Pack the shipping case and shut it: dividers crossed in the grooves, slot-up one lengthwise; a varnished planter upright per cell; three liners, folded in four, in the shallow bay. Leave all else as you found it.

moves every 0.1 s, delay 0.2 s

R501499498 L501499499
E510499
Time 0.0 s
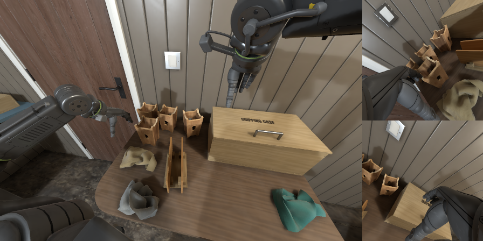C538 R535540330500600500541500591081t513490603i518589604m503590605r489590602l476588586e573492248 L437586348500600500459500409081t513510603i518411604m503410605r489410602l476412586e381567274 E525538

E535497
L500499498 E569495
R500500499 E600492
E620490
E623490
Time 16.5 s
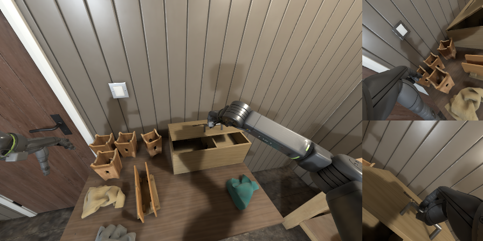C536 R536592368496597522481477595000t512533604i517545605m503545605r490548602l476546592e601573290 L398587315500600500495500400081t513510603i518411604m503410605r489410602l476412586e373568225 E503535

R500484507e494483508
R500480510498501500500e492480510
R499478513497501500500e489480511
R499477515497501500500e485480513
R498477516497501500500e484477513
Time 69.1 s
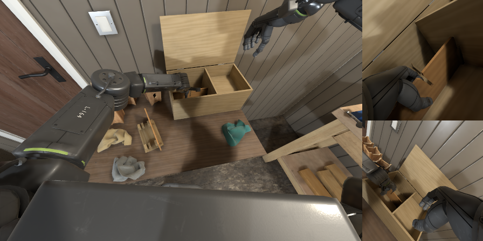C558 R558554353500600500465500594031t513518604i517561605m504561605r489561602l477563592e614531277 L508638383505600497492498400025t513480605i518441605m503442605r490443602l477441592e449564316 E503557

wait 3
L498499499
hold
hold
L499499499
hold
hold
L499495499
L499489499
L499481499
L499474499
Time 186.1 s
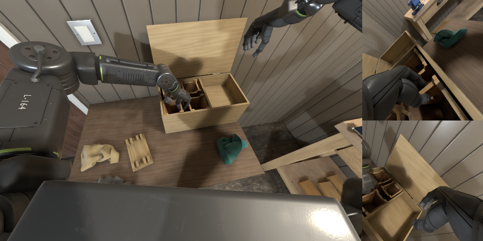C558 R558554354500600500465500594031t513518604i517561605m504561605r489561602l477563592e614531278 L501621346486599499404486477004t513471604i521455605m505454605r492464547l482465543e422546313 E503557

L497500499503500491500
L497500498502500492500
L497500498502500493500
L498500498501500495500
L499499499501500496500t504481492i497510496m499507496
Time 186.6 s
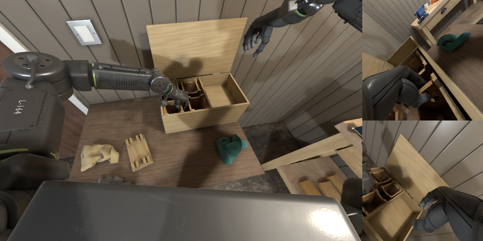C558 R558554354500600500465500594031t513518604i517561605m504561605r489561602l477563592e614531278 L500621346499600502403499477004t513470604i521455605m505453606r492464547l482465543e416550311 E503557

hold
hold
hold
hold
Lt503483493
hold
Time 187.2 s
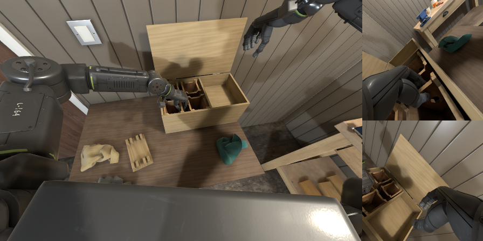C558 R558554354500600500465500594031t513518604i517561605m504561605r489561602l477563592e614531278 L500621346502600502403503477004t513470604i521454606m505453606r492464547l482465543e414551310 E503557

L500500499
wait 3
Lt502491497i498506498m500504498
Lt500499500i500501500m500501500
Lt500501500i500499500m500499500
Lt500501500i500498500m500498500
Lt500501500i500497500m500497500
Lt500502500i500497500m500497500
Lt501503500i500497500m500497500
hold
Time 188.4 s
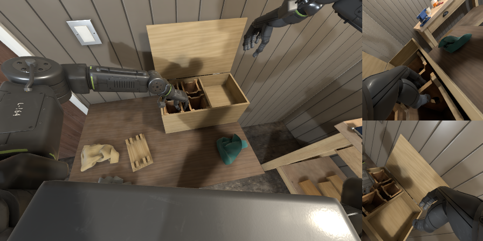C558 R558554354500600500465500594031t513518604i517561605m504561605r489561602l477563592e614531278 L500621346502600502403503477010t512473604i521451606m505450606r492464547l482465543e415551310 E503557

Lt500501500i500496500m500498500r500500501l500502502
Lt500499500m500497500
Lr500500501
Lr500500501
L500500498m500498500r500500501l501500501
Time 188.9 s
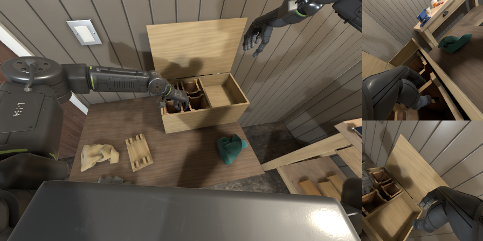C558 R558554354500600500465500594031t513518604i517561605m504561605r489561602l477563592e614531278 L500621346502600502403503477015t513475604i521447606m505447606r492464548l482466545e415551310 E503557

Lr500500501
hold
Lr500501501
L500499499
L500495499
L500489499
L500482499
L499477499m500501500r500500502l500500501e499487499
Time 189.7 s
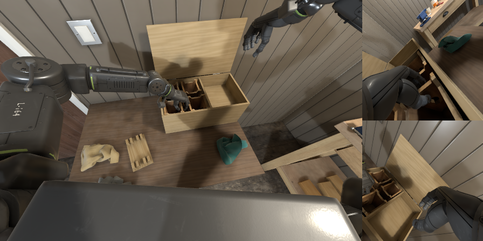C558 R558554354500600500465500594031t513518604i517561605m504561605r489561602l477563592e614531278 L501620346502600502403503477015t513474604i521446606m505446605r492465550l482466546e414551310 E503557

L499475498i499501500
L499474498t500501500i499500499l500500501
L498473497r500500502l500500501
L496473494500499500500t499503500i500498500m500498500l500500501
L492473489499495500500r500500502l500500501
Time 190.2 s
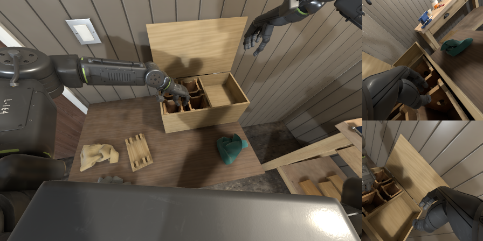C558 R558553354500600500465500594031t513518604i517561605m504561605r489561602l477563592e614531278 L500611346502600503403503477015t513474604i520447605m505447605r492465552l482467547e413544309 E503557

L488472483499492501500t500503500i500497500m500497500l500500501
L484471478499489501500t500503500i500496500m500497500r500500501l500500501
L482470475498488501500i500497500r500500501l500500501e480474483
L482473476498489501500t500504500i500497500m500497500l500500501
L484477479498491501500t500503500r500501501
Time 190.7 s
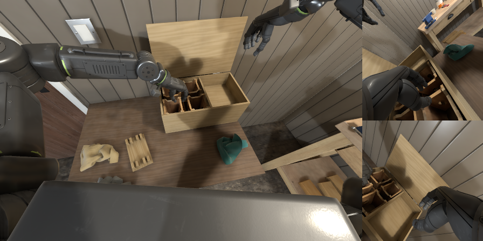C558 R558553354500600500465500594031t513518604i517561605m504561605r489561602l477563592e614531278 L495598340501600502406502466024t512479604i520442605m505443605r492465554l482467548e406536304 E503557

L488483484499493501500t500503500i500498500m500497500
L492487488499495501500l501501501
L495492493
hold
hold
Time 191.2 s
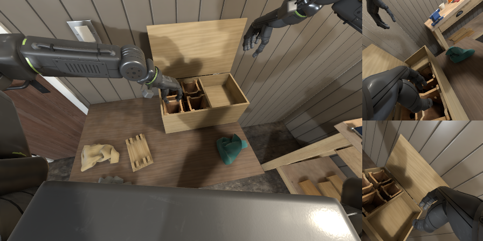C558 R558554354500600500465500594031t513518604i517561605m504561605r489561602l477563592e614532278 L491592334500600500410500457030t512482604i520440605m505439605r492466555l482467550e401532299 E503557

hold
hold
B495495504
B487487510
B478477517
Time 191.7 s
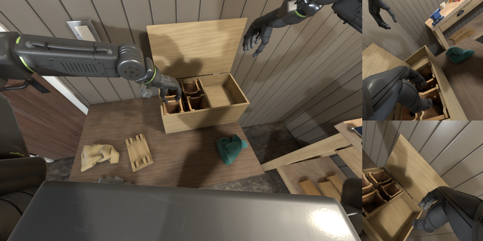C558 R558554353500600500465500594031t513518604i517561605m504561605r489561602l477563592e615531277 L491592333500600500410500457030t512482604i520440605m505439605r492466555l482468550e401531298 E503557

B471468523
B464461528
B460456532
B457453534
B457452535
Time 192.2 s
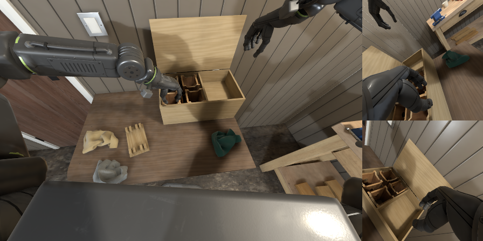C558 R558554353500600500465500594031t513518604i517561605m504561605r489561602l477563592e615532277 L491591333500600500410500457030t512482604i520440605m505439605r492466555l482468550e401531299 E503557

B458454534
L500500499 B462458531
B466463527
B473470522
B481479516
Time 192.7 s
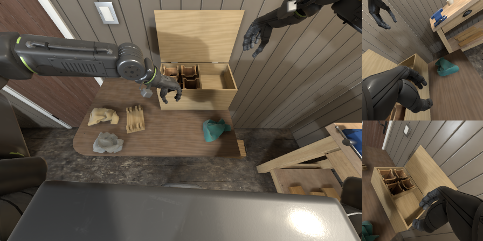C557 R558554354500600500465500594031t513518604i517561605m504561605r489561602l477563592e614532279 L490592334500600500410500457030t512482604i520440605m505439605r492466555l482468550e400532300 E503557

B490489508
hold
hold
hold
hold
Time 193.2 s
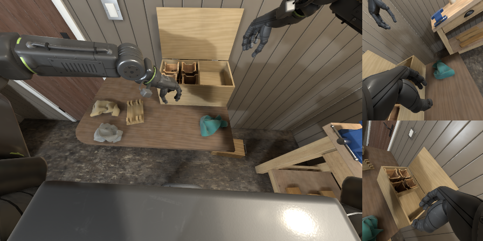C558 R557554354500600500465500594031t513518604i517561605m504561605r489561602l477563592e614531278 L490592334500600500410500457030t512482604i520440605m505439605r492466555l482468550e401532299 E503557

hold
hold
hold
hold
hold
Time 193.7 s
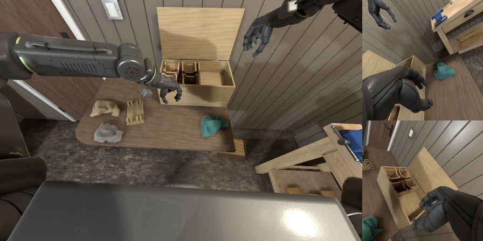C557 R558554354500600500465500594031t513518604i517561605m504561605r489561602l477563592e614532278 L490592333500600500410500457030t512482604i520440605m505439605r492466555l482468550e401531299 E503557

R497500498499500502500
R491501495498501507500
R480502492494503516500
R468502489490505525500
R457500486485507535500e501511503
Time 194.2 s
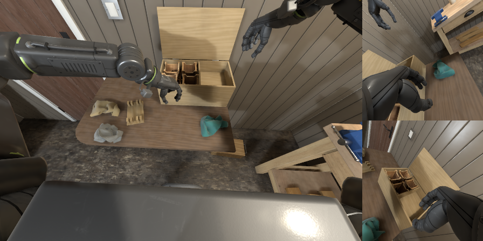C558 R553555352489599496467500594031t513518604i517561605m504561605r489561602l477563592e614532278 L491592333500600500410500457030t512482604i520440605m505439605r492466555l482468550e401531299 E503557

R449495483478510544500e501512503
R444487480470514553500e502514502
R444476480461518561500e502519503
R449464484451522567500e503522502
R461454492441524571500e504524500
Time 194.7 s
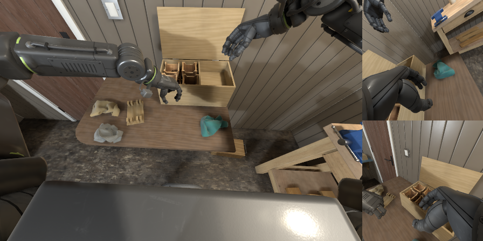C558 R533551345435571474477514596031t513518604i517561605m504561605r489561602l477563592e615537279 L491592333500600500410500457030t512482604i520440605m505439605r492466555l482468550e401531299 E503557

R476449504430526574500e504525499
R495450519420526576500e504527498
R514461535410525578500e503530499
R531480548404523579500e504529496
R543507555399521579500
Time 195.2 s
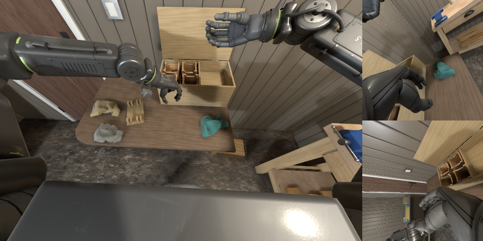C558 R522528349411455496461571559031t513518604i517561605m504561605r489561602l477563592e617547279 L491592333500600500410500457030t512482604i520440605m505439605r492466555l482468550e401531299 E503557

R549536555396519579500
R548565547395518578500
R541588531396518576500
R532603512399520573500
R523610493402523566500e502526490
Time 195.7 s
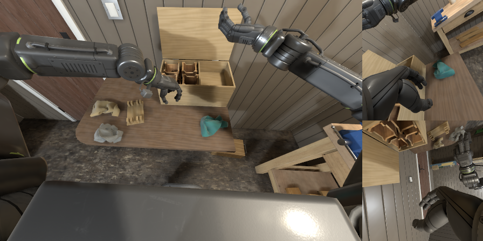C558 R543543373488470595402518493031t513518604i517561605m504561605r489561602l477563592e618558276 L491592333500600500410500457030t512482604i520440605m505439605r492466555l482468550e401531299 E503557

R517608476408526556500e501521492
R515599464417526541500e501518492
R515583457429524525500e500515494
R516565456441519513500e499510497
R514549458452513505500e499509498
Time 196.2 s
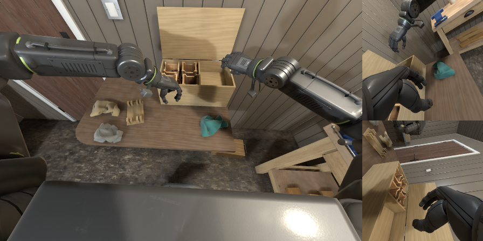C558 R552589364499582557420465549031t513518604i517561605m504561605r489561602l477563592e619567272 L491592333500600500410500457030t512482604i520440605m505439605r492466555l482468550e401531299 E503557

R512535462462509501500e499507499
R509525468470506500500e498505501
R507516476479504499500e498504501
R504508484487502499500
hold
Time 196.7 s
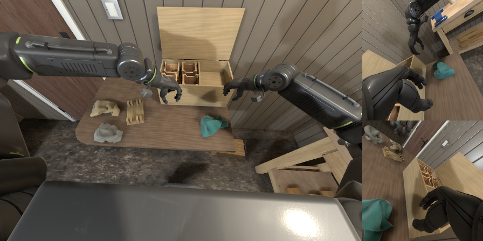C558 R557606348500600506430496571031t513518604i517561605m504561605r489561602l477563592e619569270 L491592333500600500410500457030t512482604i520440605m505439605r492466555l482468550e401531299 E503557

hold
hold
R500500499500500500500
hold
hold
R499499499t500496501i501505502m500502501r500498499
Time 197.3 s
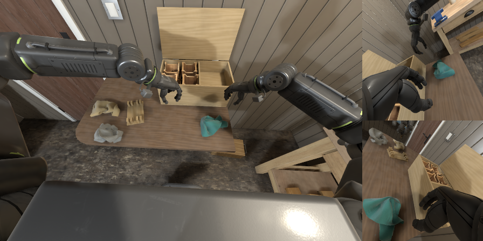C558 R558607346500600500431500572031t513518604i517561605m504561605r489561602l477563592e619570270 L491592333500600500410500457030t512482604i520440605m505439605r492466555l482468550e401531299 E503557

Rt500487501i501514502m500509501r501487493l501494499
Rt500478500i502520501m501519501r502477480l504477490
Rt500477498i502519498m501524499r502476464l506471475
Rt500483498i501515497m501520499r500486463l505477463
Rm501511499r500495476l502491472
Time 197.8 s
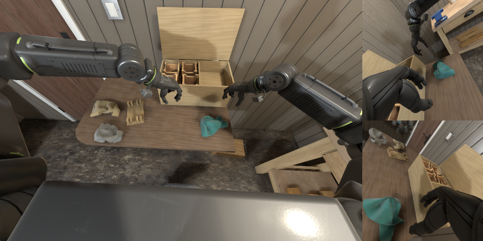C558 R558607346500600500431500572075t512495605i519583606m504583606r490535574l482536575e619570270 L491592333500600500410500457030t512482604i520440605m505439605r492466555l482468550e401531299 E503557

Rr500500489
Ri500501500r500500496l500500496
hold
Rl501500498
R500500499t500502501i500498501m500498500
R500504500500499500500
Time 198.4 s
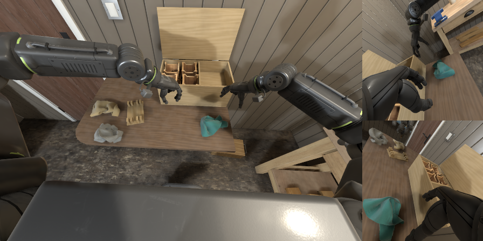C558 R558607346500600500431500572081t512490603i520588605m505589606r491534556l482532552e619570270 L491592333500600500410500457030t512482604i520440605m505439605r492466555l482468550e401531299 E503557

R499509502500498500500t500505501i500497501m500497500r501500500l500501498
R498514503500497500500t500501501m500500499
R498517504500496500500t500507502i500496501m500496500r500500499
R498519504500496500500t500501500i500499500m500498500r500500499
R499519504500496500500t500504500i500497500m500494500r500501500
R498519504501496500500i500498499m500495500r500500501
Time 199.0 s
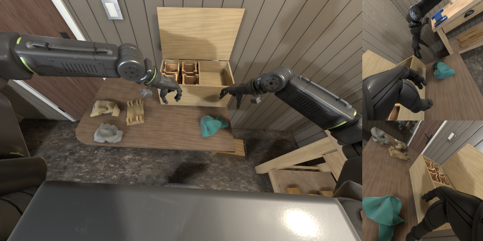C558 R557613347500600500428500569076t512496605i519583606m505585605r491534555l482533550e617572271 L491592333500600500410500457030t512482604i520440605m505439605r492466555l482468550e401531299 E503557

R499519504501496500500t500503500i500494500m500495500
R498519504500496500500t500503500i501497500m500495500
R498519505500496500500t500507500i501494500m500495500
R498519504500496500500t500509500i500496500m500495500
R499519504500496500500t500505500i500494500m500495500
